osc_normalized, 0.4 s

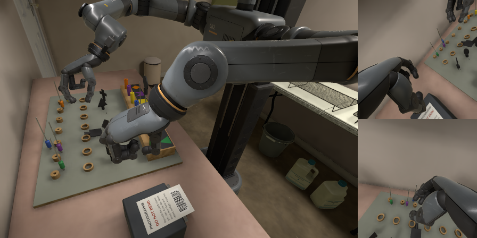R 658 62 1003, 11 43 -90, 98 -20 3, 25, tips 17 26 123, 25 67 124, 6 68 124, -13 40 66. L 571 351 1023, 0 0 -100, -96 28 0, 20, tips 17 -21 108, 26 -72 109, 6 -44 74, -13 -40 66. Base. Camera 621 606 1315, -40 -69 -60, -90 43 10

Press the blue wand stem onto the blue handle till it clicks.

[0.425, -0.117, -0.385, 0.280, -0.035, -0.156, 0.48, 0.000, 0.000, 0.000, 0.000, 0.000, 0.000, 0.000, 0.000, 0.000, 0.000, 0.000, 0.000, 0.000, 0.000, 0.000, 0.000, 0.000, 0.000, 0.58, 0.000, 0.000, 0.000, 0.000, 0.000, 0.000, 0.000, 0.000, 0.000, 0.000, 0.000, 0.000, 0.000, 0.000, 0.000]
